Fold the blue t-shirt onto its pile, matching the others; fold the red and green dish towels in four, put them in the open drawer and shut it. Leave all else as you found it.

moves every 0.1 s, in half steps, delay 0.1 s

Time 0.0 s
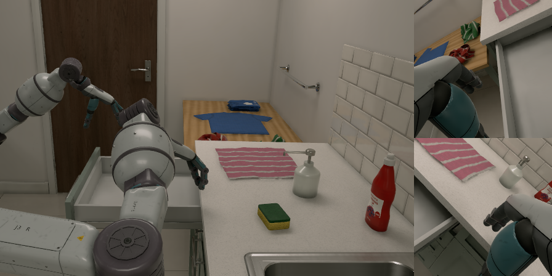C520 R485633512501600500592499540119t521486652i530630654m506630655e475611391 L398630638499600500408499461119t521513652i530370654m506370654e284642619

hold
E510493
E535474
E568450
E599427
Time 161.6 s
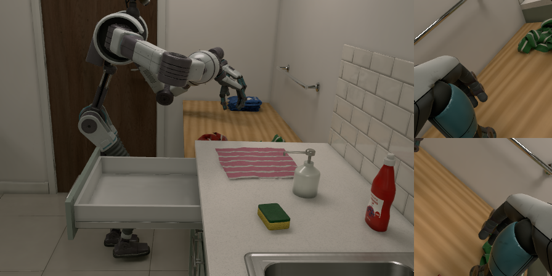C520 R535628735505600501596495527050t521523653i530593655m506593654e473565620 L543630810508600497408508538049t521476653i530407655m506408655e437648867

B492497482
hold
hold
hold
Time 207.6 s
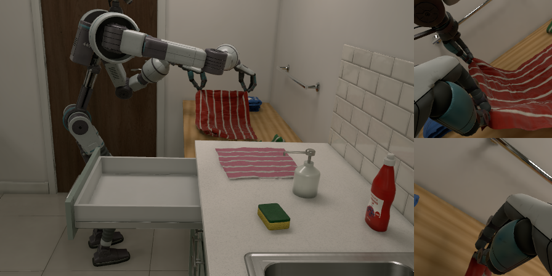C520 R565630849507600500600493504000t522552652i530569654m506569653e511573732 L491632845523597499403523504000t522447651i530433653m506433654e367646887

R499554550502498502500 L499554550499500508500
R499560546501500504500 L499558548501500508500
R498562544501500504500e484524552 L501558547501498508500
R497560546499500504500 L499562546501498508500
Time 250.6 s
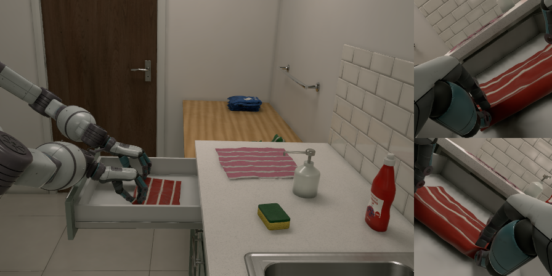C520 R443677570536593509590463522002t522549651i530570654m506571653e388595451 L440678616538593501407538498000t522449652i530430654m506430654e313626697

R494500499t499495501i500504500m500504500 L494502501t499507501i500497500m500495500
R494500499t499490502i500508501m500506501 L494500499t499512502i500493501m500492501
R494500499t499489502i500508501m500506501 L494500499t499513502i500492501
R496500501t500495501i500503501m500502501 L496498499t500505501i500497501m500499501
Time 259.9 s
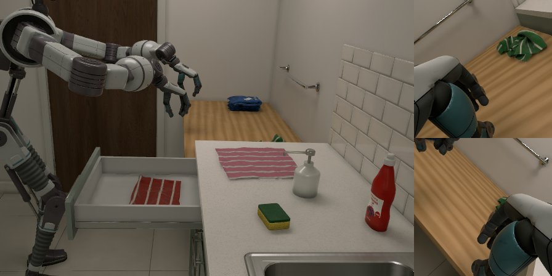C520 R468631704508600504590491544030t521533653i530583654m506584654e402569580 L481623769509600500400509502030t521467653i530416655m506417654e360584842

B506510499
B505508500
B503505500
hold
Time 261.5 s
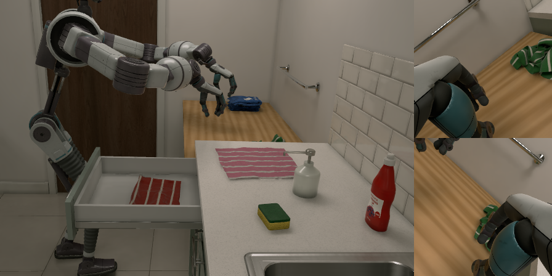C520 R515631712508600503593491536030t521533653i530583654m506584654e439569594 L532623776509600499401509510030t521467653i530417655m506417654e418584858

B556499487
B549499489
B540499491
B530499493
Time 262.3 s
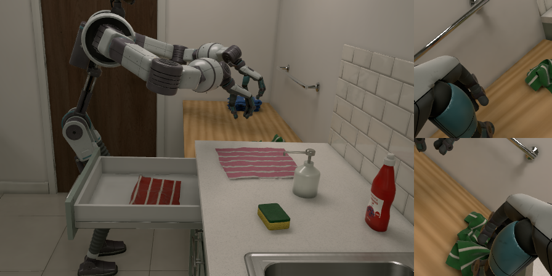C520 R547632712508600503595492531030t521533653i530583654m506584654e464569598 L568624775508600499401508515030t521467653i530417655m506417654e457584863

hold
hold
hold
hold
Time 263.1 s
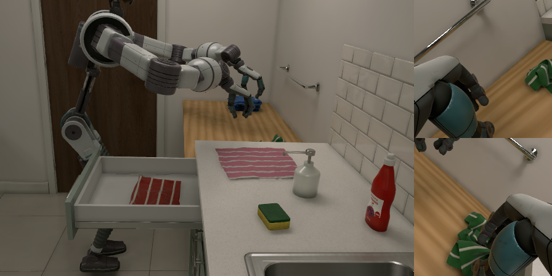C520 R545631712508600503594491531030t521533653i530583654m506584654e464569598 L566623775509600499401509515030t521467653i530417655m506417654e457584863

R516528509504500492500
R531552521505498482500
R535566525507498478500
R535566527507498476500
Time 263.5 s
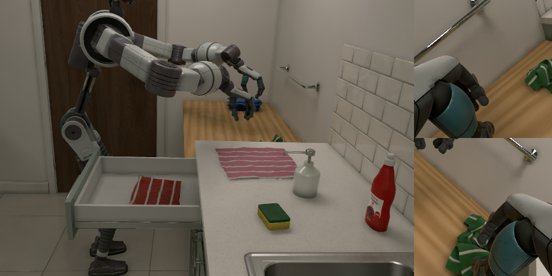C520 R549636714514599505594485532030t521533653i530583654m506584654e465572600 L566623775509600499401509515030t521467653i530417655m506417654e457584863

R535568525507498476500
R533564523507498478500e505548522
R521556515505498484500e501538516
R508546508504500490500e496530508
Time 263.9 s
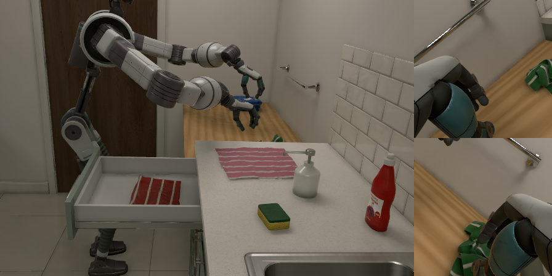C520 R557649719530595510590469532030t521533653i530583654m506584654e466582604 L566623775509600499401509515030t521467653i530417655m506417654e457584863

R502544500504500492500e494528504
R502540500504500492500
R502540500502500494500
R502536500502500494500
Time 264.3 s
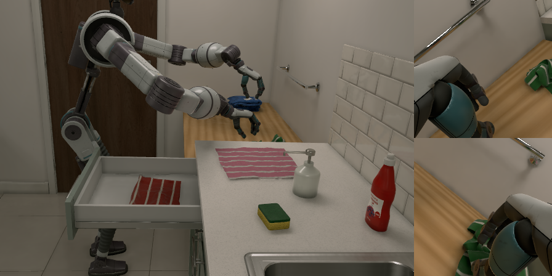C520 R559658720536593513587462531030t521533653i530583654m506584654e465588605 L566624775509600499401509515030t521467653i530417655m506417654e457585863

R500524500
hold
hold
hold
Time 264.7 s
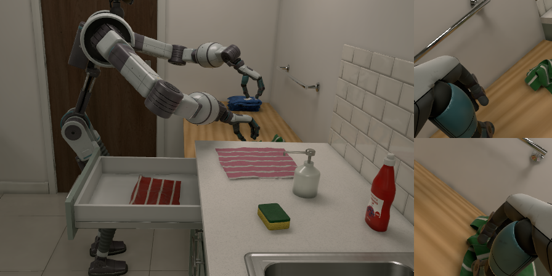C520 R560663720538591514586459531030t521533653i530583654m506584654e464592606 L567623775509600499401509515030t521467653i530417655m506417654e457585863

R500512498
R500520496
R500524496
R500522498
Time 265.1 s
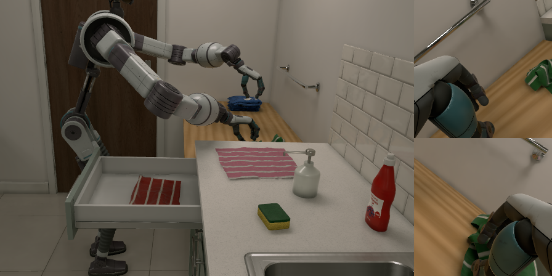C520 R559665720538591513586460531030t521533653i530583654m506584654e464593606 L566623775509600499401509515030t521467653i530417655m506417654e457585863

R500518500
R500512500
R500508500
R500508500
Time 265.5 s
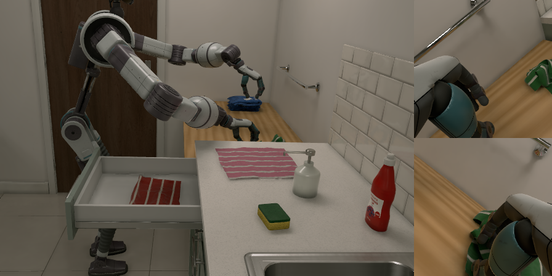C520 R560669720538591513586459530030t521533653i530583654m506584654e464595607 L567623775509600499401509515030t521467653i530417655m506417654e457585863

R500508500
R500506500
R500506500
hold
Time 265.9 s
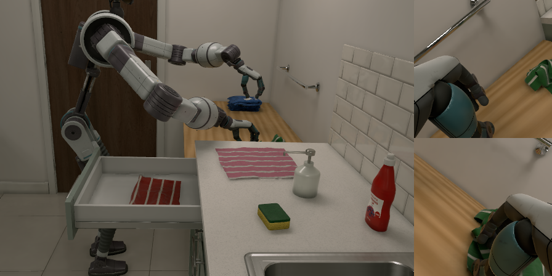C520 R560670720538591513586460530030t521533653i530583654m506584654e463595607 L566623775509600499401509515030t521467653i530417655m506417654e457585863

hold
Rt500498501
R500504500
R494504500
R488504498500502500500t500497501e498496498
R484504499
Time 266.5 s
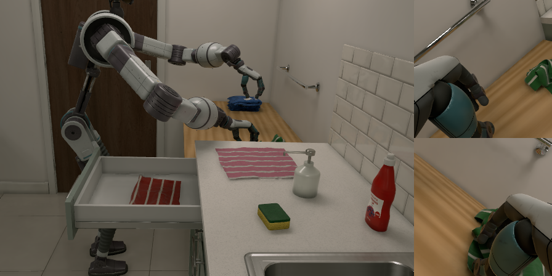C520 R559670720538592513586460530028t521535653i530583654m506584654e463595607 L566623775509600499401509515030t521467653i530417655m506417654e457585863

R482504499500502502500t500495501
R482506499
R482504499498502502500t501494501
R482504499
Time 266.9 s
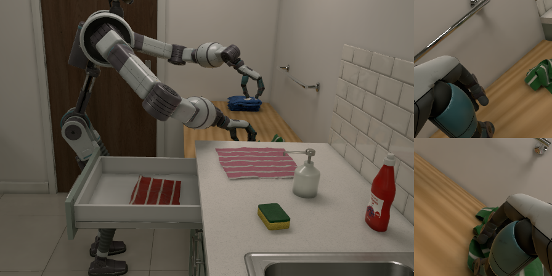C520 R555670719537592513587460529028t521535653i530583654m506584654e463595606 L566623775509600499401509515030t521467653i530417655m506417654e456584863

R482504497500502500500t501493501
R482506497500504502500
R482506497t500493501
R484506499
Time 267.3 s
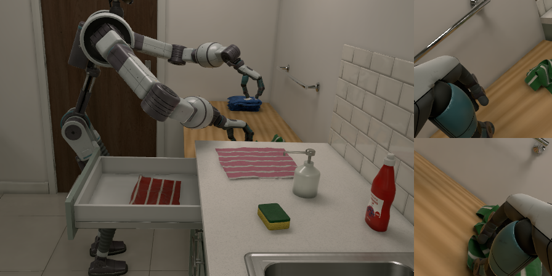C520 R552670719537592512588461527029t522534653i530583654m506584654e461595605 L566623775509600499401509515030t521467653i530417655m506417654e457584863

R484506497498502502500t500492501
R482506497
R482506499
R488506498500502500500
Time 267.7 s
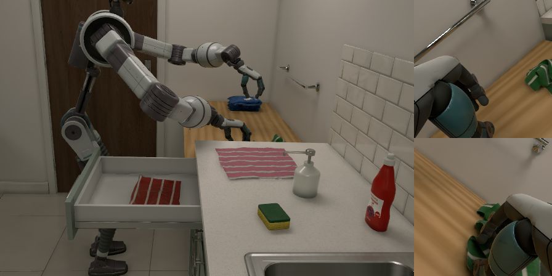C520 R548670719536593511589462527030t522533653i530583654m506584654e460595605 L566623775509600499401509515030t521467653i530417655m506417654e457584863

hold
Rt500493501
hold
R498506500500498500500t500498500i500499500m500498500
R496508500500488502500t500501500m500499500
R496508500500478502500t500506498i500496499m500498499
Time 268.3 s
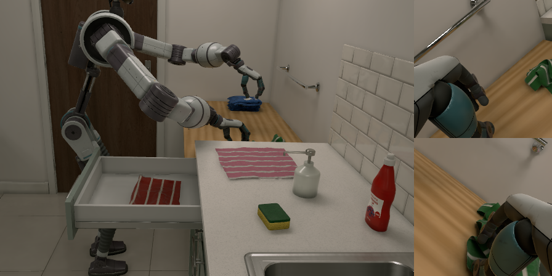C520 R547670719536593511589462527030t521533653i530583654m506583654e460595604 L566623775509600499401509515030t521467653i530417655m506417654e457584863

R496506500500472502500t501510498i500494499m500497499
R496504500500472502500t501509498i500494499e499470486
R498502500500472502500i500496499
R498502500500470502500t500504499i500497499m500498499
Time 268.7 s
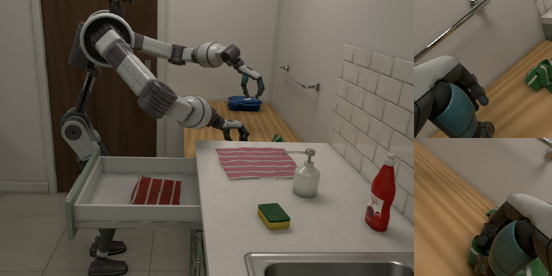C520 R546671719532593516583464542016t522542651i530577653m506580653e459590601 L566623775509600499401509515030t521467653i530417655m506417654e457584863

R496502498500470502500t500503500m500498500
R496500498500472502500i500498500m500498500
R496502498500472502500m500498500
R498502500498472504500t500502500i500498500m500498500
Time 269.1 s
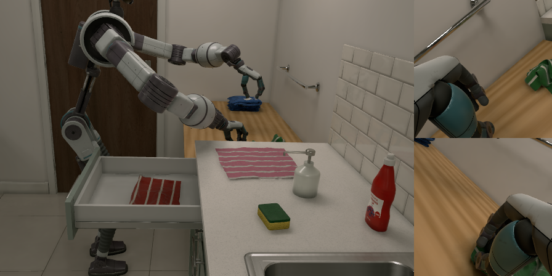C520 R545672719528594522572465559009t522546651i530574653m506578653e460585600 L566623775509600499401509515030t521467653i530417655m506417654e457584863

R500500500496476506500t500502500i500498500m500498500
R502500502492482508500t499494503i500503502m500500502
R500500504490484508500t499493502i500505502m500502501e545446522
R502500504490484508500t500499500i500501500m500499500
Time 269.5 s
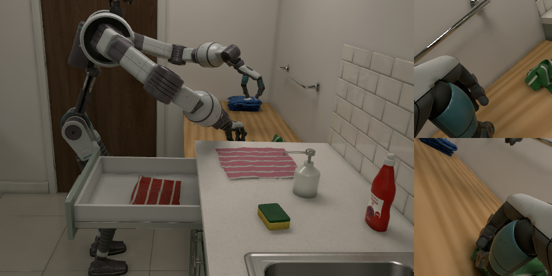C520 R545672720520595523562469572007t522547651i529573653m506576654e466575601 L567623775509600499401509515030t521467653i530417655m506417654e457584863

R500502504490484508500t501507498i500495498m500497498e549434530
R502500504490484508500t501509498i500493498m500496499
R504500504488488510500
R506500504482496511500e554426552
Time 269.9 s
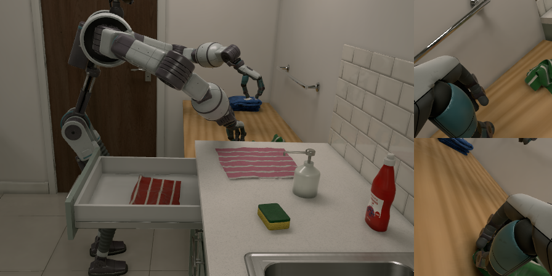C520 R544673720513597519554477581003t522550651i530572653m506574653e476562607 L566623775509600499401509515030t521467653i530417655m506417654e457584863

R502502504484506511500t500499500i500500501
R500502504492514506500t499494502i500502501m500501501
R502500500496518502500t499487503i500507502m500504501
R504500498498518500500t499490503i500504501m500502501
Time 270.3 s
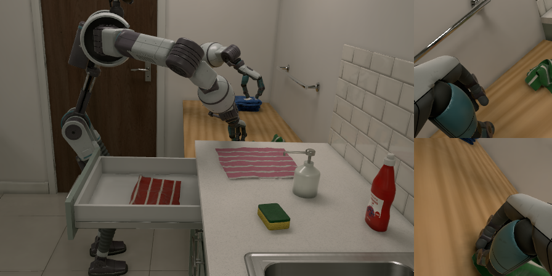C520 R545673721507599510557488581001t522551651i530571653m506573653e482555613 L567623775509600499401509515030t521467653i530417655m506417654e456584863

R506498502500518500500t500489502i500506501m500504501
R504502502500520500500t500497500i500501500m500500501
R504502502498522500500t500494500i500504500m500503500
R504502500498524502500t500497500i501500500m500500499
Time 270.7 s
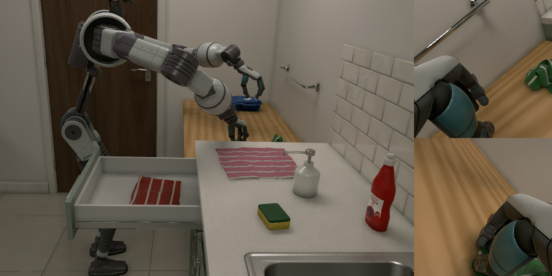C520 R546673721507599508568489572017t521540653i530577655m506577655e478563610 L566623775509600499401509515030t521467653i530417655m506417654e456584863

R506502500500526500500t500494500i500503500m500503499
R506502498500526500500i500501500m500501500
R506502498500526500500t501492500i500504500m500505500
R506502498498526500500t501491500i500505500m500505500
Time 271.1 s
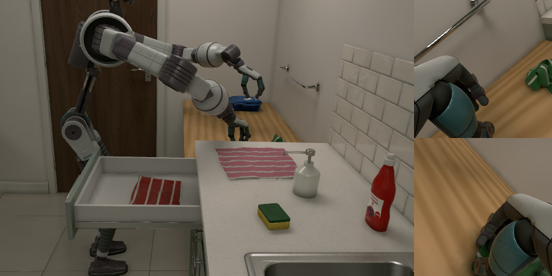C520 R547673720507600506580491559022t521536653i530579654m506579654e477569609 L566623775509600499401509515030t521467653i530417655m506417654e456584863

R504502500498518500500t501492501i500504500
R502502500500508500500
Rt501496501
Rt501504500i500498500m500499500
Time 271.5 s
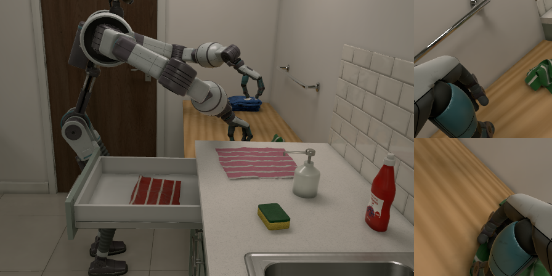C520 R548672720507600504588491547034t521529653i530583654m506584654e477571610 L566623775509600499401509515030t521467653i530417655m506417654e456584863

Rt501510499i500495499m500498500
R500504500500506500500t501513497i500493498m500497499
R502504498500516500500t501510498m500497499
R502502498500522500500t500503500i500498500m500498500
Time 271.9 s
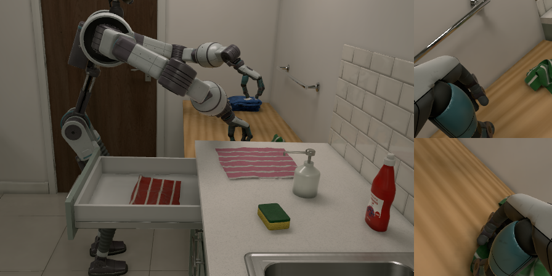C520 R548673720507600504589492546023t522537652i530579653m506582654e476572610 L566623775509600499401509515030t521467653i530417655m506417654e456584863

R502500496498522500500t499498501i500501501m500500501e506506508
R502500498498516502500t499496501m500500501
R502502500498508504500t499496501m500499500
R502502500498502506500m500499500
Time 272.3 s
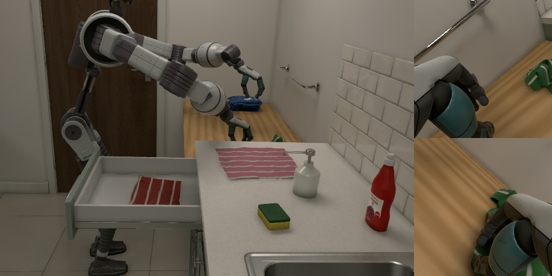C520 R548673719507600503594493532020t522539652i530578654m506581654e477573612 L566623775509600499401509515030t521467653i530417655m506417654e457584863

R502502500496500506500t500497501
R500504500498500506500i500501501
R500502500
hold
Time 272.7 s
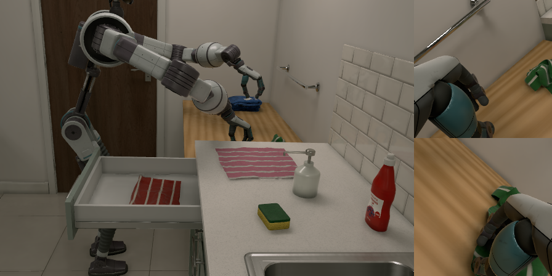C520 R548673719503600501595497531021t521537652i530578654m506580654e479573613 L566623775509600499401509515030t521467653i530417655m506417654e457584863

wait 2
R498502498t500499501i500501500
R496502498
R496504498i500499500m500499501
R496504498t500501500m500500501
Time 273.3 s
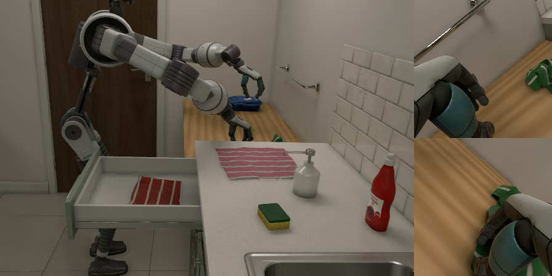C520 R548673719502600501595497531022t521537653i530579655m506580654e479573613 L566623775509600499401509515030t521467653i530417655m506417654e457584863

R496504498t500505499i500495499m500498500
R496504498t501510498i500492498m500496499
R496504498t501510497i500492498m500496498
Rt501508498m500497499
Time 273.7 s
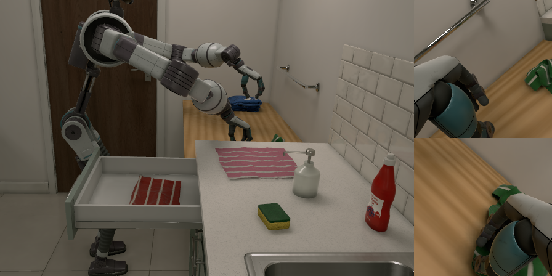C520 R547673719502600501595497531014t522542652i530575654m506578654e478573612 L566623775509600499401509515030t521467653i530417655m506417654e457584863

R496502498i500497499m500497499
Rm500498500
R496502498t500502500m500498500
Ri500499500
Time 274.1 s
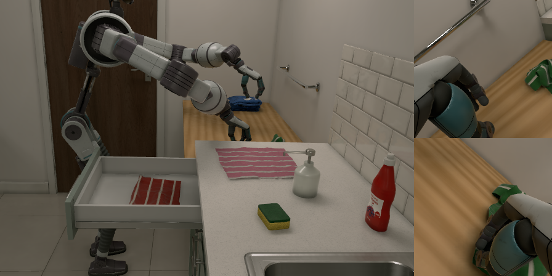C520 R547673718502600501595497531002t523549650i530569652m506574653e478573612 L566623775509600499401509515030t521467653i530417655m506417654e457584863

R496502498t500502500i500498500m500498500
Rt500502500
Ri500498500m500498500
Rt500503500i500497500m500498500
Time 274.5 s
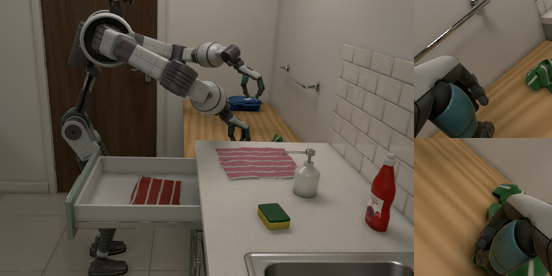C520 R546673718502600501595497531000t522551651i530568653m506573653e477573611 L566623775509600499401509515030t521467653i530417655m506417654e457584863

Rt500503499
Rt500504499i500496499m500498500
Rm500498500
hold
Rt500503499i500497499
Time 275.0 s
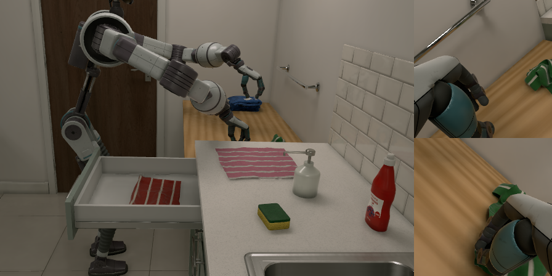C520 R546673718502600501595497531000t522553651i530566653m506570653e477573611 L566623775509600499401509515030t521467653i530417655m506417654e457584863

Rm500498499
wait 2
R500496500m500499500
R498490500
R498486500
R498484500t501504499
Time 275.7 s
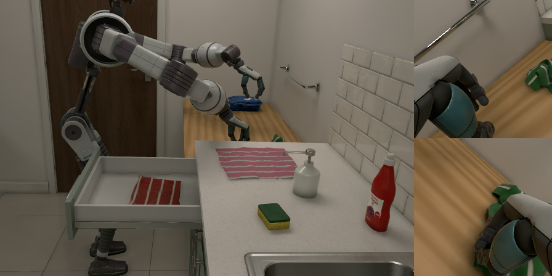C520 R546672718502600501595497531000t521552651i530567653m506569653e477573611 L567623775509600499401509515030t521467653i530417655m506417654e457584863

R492482500500500498500
R486480501500500496500t500495503i500502502m500500502
R482478501t500497503i500500502m500498502
R482478501502500496500t500499502i500498501m500497501
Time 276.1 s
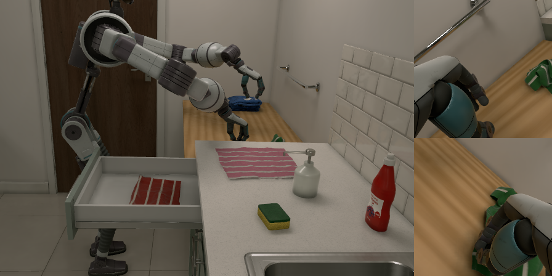C520 R544669718504600501595496531000t521552651i530567654m506569654e476571609 L567623775509600499401509515030t521467653i530417655m506417654e457584863

R482478501t500504500i500495500m500494500e489488486
R482480499502500498500i500497499m500498499e492488488 L500500500
R490488500500500498500t501508498i499494498m500497499
Rt501503499i499497499m500500499
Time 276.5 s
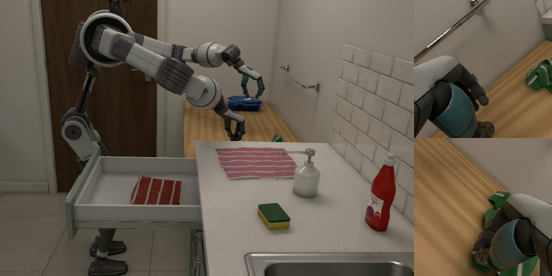C520 R540664718506600502595493531000t521551654i530566655m506564655e474569607 L567623775509600499401509515030t521467653i530417655m506417654e457584863

R500500500t501503499
Ri500497499
R500500500 L500500500
hold
Ri500497499m500499500
hold
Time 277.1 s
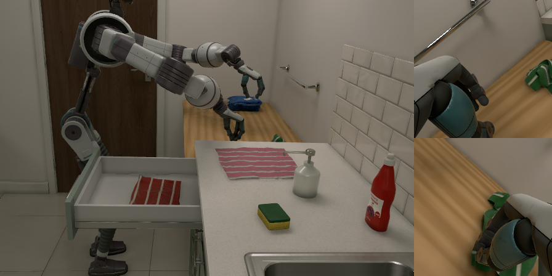C520 R540664718507600502595493531000t521551653i530566655m506564654e474569607 L567623775509600499401509515030t521467653i530417655m506417654e457584863

hold
hold
hold
hold
Rt500503499
Ri500498499
hold
hold
Ri500497499
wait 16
R504504498500498498500
R506508496502494496500t501499499i500501500m500503500
R508510496502492496500t500493500i500506500m500508500
R508508496502494498500t500490500i500511500m500511500
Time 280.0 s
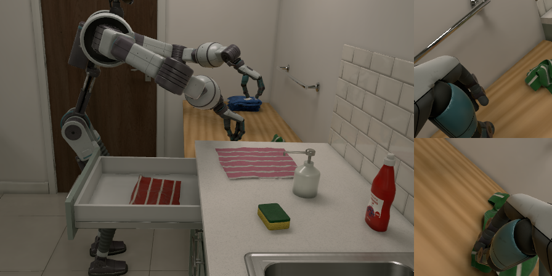C520 R541664718508600502594492533000t521551653i530566655m506564654e473570606 L567623775509600499401509515030t521467653i530417655m506417654e457584863

R508508496502494498500i499508500
R508508496502492496500
R508508496502492496500t501498500
R508508496502494496500
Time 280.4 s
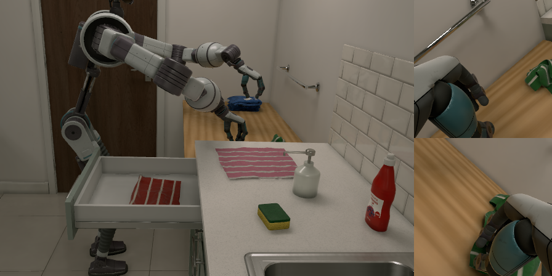C520 R542666717510599504592489538013t521541653i530575655m506575654e472570605 L567623775509600499401509515030t521467653i530417655m506417654e457584863

R508508496502494496500
R508510498502494496500
R506510498
R504510500
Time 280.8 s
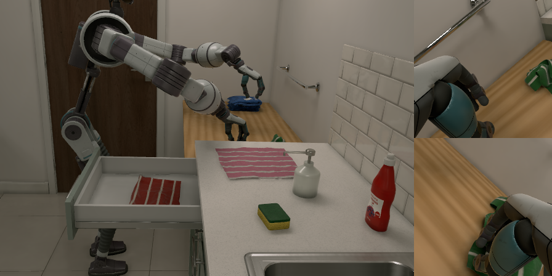C520 R544668716513599506590486542014t522541653i529575655m506575654e471571605 L567623775509600499401509515030t521467653i530417655m506417654e457584863

R502508502
R502508502
R502508500
R502508500
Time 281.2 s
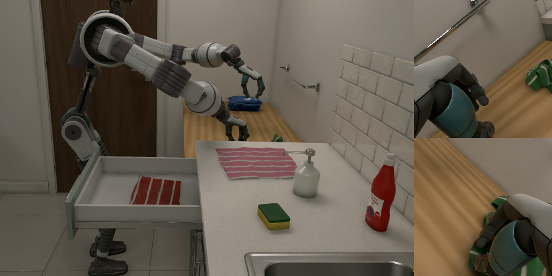C520 R545670716513599506589486542014t522541653i529575655m506575654e471572605 L567623775509600499401509515030t521467653i530417655m506417654e457584863

R502508498
R500508498
R500508500
R500506500
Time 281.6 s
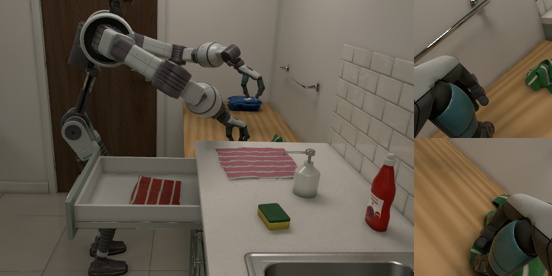C520 R545672716513599506589486542014t522541653i529575655m506575654e472573606 L567623775509600499401509515030t521467653i530417655m506417654e457584863

R500506500
R500506500
R500506500
hold
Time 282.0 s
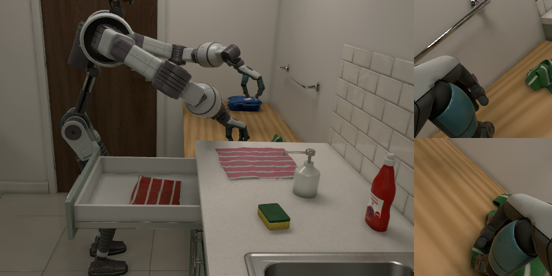C520 R545672716513599506589486542013t521541653i529575655m506575654e472573606 L566623775509600499401509515030t521467653i530417655m506417654e457584863

Rt500499501
hold
Rt500496501i500502500m500502501
R504506500
R506506500500502502500
R506506500498504502500t500494500i500503500m500503500
